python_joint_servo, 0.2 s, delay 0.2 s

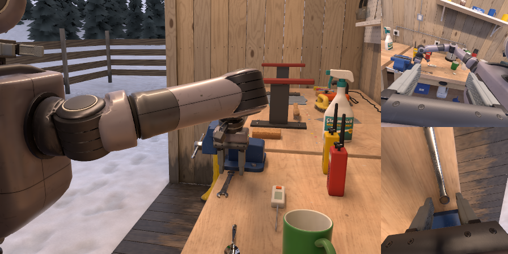R joints 107 58 -120 79 -80 72 -161, 513 -434 18, 10 -1 -100, 2 100 -1, 47. L joints 57 32 -13 117 -62 71 -12, 348 88 362, -7 -100 -7, -99 6 8, 94. Torso joints 346. Camera -489 -574 396, 94 25 -24, 25 -97 -1
right.servo_j([1.871, 1.012, -2.098, 1.374, -1.402, 1.250, -2.814])
right.gripper.move(0.047)
left.servo_j([1.001, 0.561, -0.229, 2.038, -1.082, 1.232, -0.205])
left.gripper.move(0.094)
torso.move(0.346)

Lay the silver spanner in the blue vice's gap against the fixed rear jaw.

right.servo_j([1.845, 0.997, -2.097, 1.354, -1.401, 1.230, -2.819])
left.servo_j([1.001, 0.561, -0.231, 2.036, -1.082, 1.232, -0.206])
